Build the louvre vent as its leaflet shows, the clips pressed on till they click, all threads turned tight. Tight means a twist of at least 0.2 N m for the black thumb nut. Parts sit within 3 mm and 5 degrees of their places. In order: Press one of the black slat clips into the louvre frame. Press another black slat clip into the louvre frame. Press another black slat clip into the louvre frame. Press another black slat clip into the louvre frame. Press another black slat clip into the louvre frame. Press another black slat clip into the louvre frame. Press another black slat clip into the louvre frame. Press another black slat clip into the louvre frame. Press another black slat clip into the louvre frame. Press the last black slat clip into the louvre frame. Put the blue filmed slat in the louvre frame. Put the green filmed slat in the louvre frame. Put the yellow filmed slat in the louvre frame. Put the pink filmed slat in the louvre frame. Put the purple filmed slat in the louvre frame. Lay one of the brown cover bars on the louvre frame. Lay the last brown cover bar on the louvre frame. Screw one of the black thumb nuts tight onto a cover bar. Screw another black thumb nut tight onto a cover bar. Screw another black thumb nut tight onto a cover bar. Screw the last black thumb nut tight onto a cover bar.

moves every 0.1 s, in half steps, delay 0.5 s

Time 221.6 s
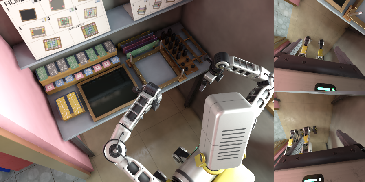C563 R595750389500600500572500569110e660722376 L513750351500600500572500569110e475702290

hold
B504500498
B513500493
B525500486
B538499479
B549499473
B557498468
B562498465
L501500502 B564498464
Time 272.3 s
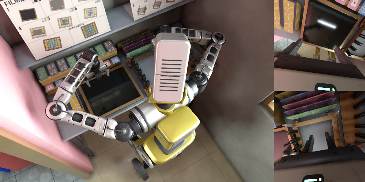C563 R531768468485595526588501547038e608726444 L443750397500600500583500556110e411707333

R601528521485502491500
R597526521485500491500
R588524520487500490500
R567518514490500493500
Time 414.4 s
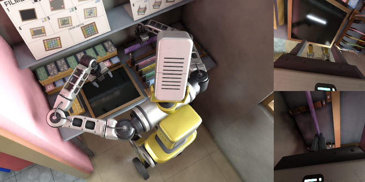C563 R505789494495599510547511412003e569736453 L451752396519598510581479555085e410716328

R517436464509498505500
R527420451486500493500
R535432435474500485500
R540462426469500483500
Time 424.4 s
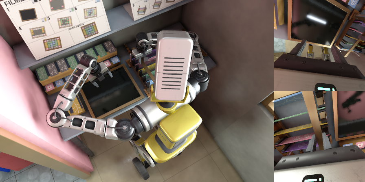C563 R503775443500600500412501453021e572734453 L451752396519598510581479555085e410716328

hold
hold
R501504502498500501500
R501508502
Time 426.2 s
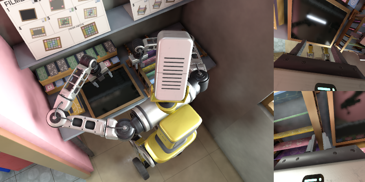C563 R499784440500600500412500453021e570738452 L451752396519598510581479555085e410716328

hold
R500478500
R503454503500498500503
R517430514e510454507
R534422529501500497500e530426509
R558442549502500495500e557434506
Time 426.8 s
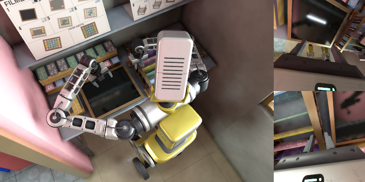C563 R499784440500600500411500453033e570738452 L451752396519598510581479555085e410716328

R576476565502500495500e572466499
R586504571502500495500
R587516573504500494500
R587522573503500492500
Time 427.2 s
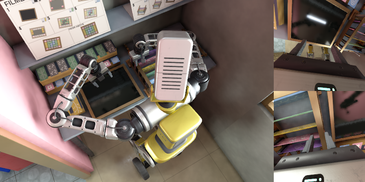C563 R501775442500600500412500453036e571733453 L451752396519598510581479555085e410716328

R587524573503500492500
R588522575504500494500
R588522575504500494500
R587522573504500494500
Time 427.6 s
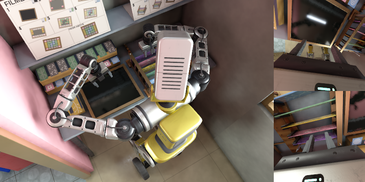C563 R516768454503600501412504453036e585725453 L451752396519598510581479555085e410716328

R585522574506500493500
R587522573506500493500
R586522571504500494500
R587522573504500494500
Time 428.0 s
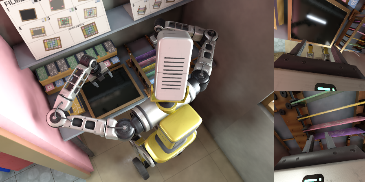C563 R537773472509600504412509453036e599726450 L451752396519598510581479555085e410716328

R587522573504500494500
R587522573504500494500
R585520574504500494500
R585522574506500493500
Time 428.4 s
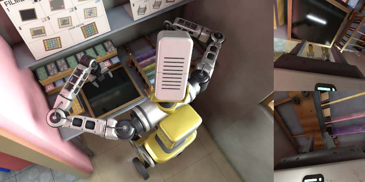C563 R555778487513599507413515453036e608727446 L451752396519598510581479555085e410716328

R582526571506500493500
R576538565504500494500
R564548557505498496500
R540548537
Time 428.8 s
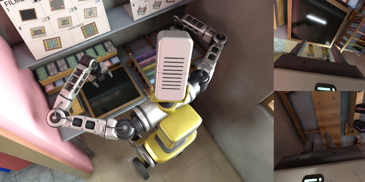C563 R574783503517598509414519454036e612728444 L451752396519598510581479555085e410716328

R514542518502500499500
R500524504
R496508502
hold
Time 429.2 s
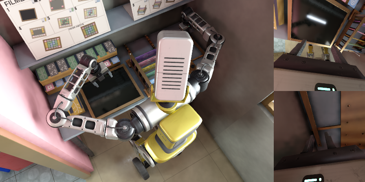C563 R592790517522597511415524454036e609730445 L451752396519598510581479555085e410716328

hold
R508508492
R514516483
R520524476
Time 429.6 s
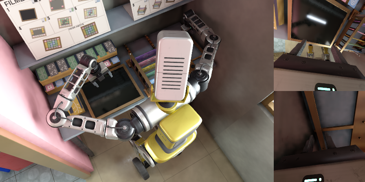C563 R595797521522597512415525454036e605733447 L451752396519598510581479555085e410716328

R521526473502498499500
R519524474
R517518479
R510514489497500499464
R501502497
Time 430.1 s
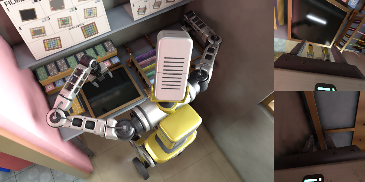C563 R596798520523597512415526454036e608733445 L451752396519598510581479555085e410716328

hold
R500500500
hold
hold
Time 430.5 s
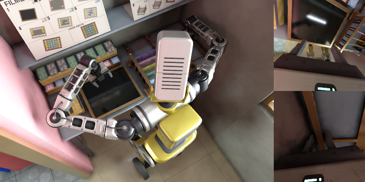C563 R601803514523596513415526454036e614734442 L451752396519598510581479555085e410716328

R496482495
R488464488
R470450472
R451448454
R437452442
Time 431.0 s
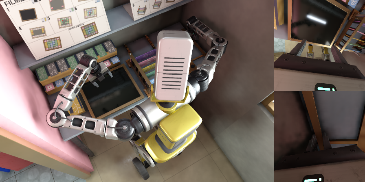C563 R601803514523597513415526453021e614734442 L451752396519598510581479555085e410716328

R430460435
R426466432
R427468429498502501500
R426468430e492490508
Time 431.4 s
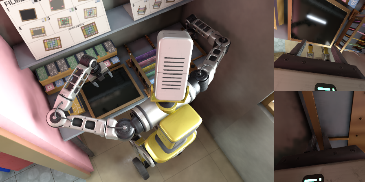C563 R596796510523596513416526453021e617731440 L451752396519598510581479555085e410716328

R426468430
R426468430
R426470432
R430472435
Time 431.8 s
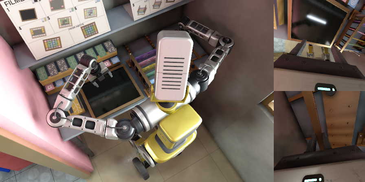C563 R582787496523596513416527454021e620729438 L451752396519598510581479555085e410716328

R436476439
R451490454
R468502472
R485504487
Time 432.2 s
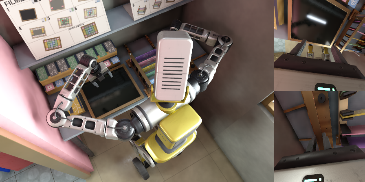C563 R566781481523597513415526454021e618728440 L451752396519598510581479555085e410716328

hold
hold
R501500502500502500500
hold
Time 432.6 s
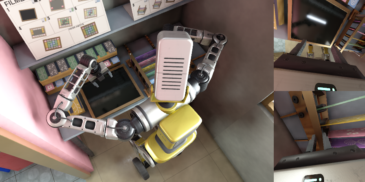C563 R555777470523597513415526454021e611728444 L451752396519598510581479555085e410716328

R500500500
hold
R497506499
R498510501501500502500
R500512500
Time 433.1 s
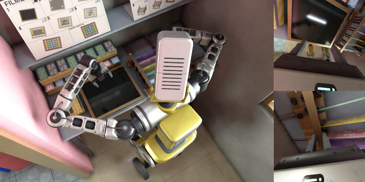C563 R553777469523597512415526454021e610728445 L451752396519598510581479555085e410716328

R502512499
R500514500
R500516500
R500516500
R500514500
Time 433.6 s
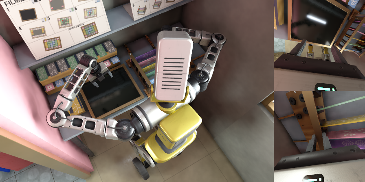C563 R553779469522597512415526455021e610729445 L451752396519598510581479555085e410716328

hold
hold
R500502500500500500512
hold
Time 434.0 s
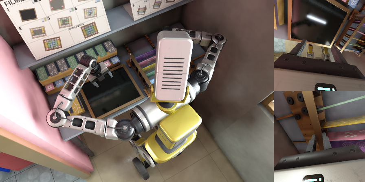C563 R553782469522597512414525455021e611730444 L451752396519598510581479555085e410716328

hold
hold
hold
hold
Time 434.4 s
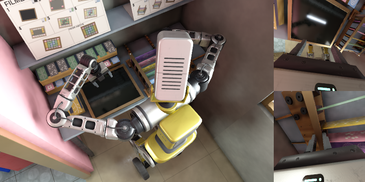C563 R553783469522597512415526455021e610730444 L451752396519598510581479555085e410716328

R500480500497490499500
R500456500497480497500
R500426500494470496500
R502408499489458494506e497468503
R513408499483438492500e504466500
R526426499481420491500e519468487
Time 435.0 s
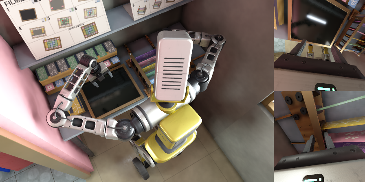C563 R553784469522597512415526455033e610730444 L451752396519598510581479555085e410716328

R548480499476410491500e542482475 Le500504500
R562534497473406492500
R568570496473408494500
R568582496477414497500
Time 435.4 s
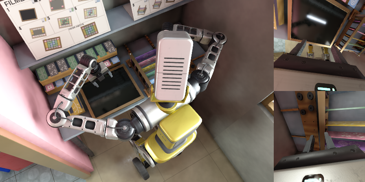C563 R553770469522597512427525436040e610726445 L451752396519598510581479555085e410716328

R566588497479416498500
R565588498479416498500
R563584499480420500500
R560576498483426501500
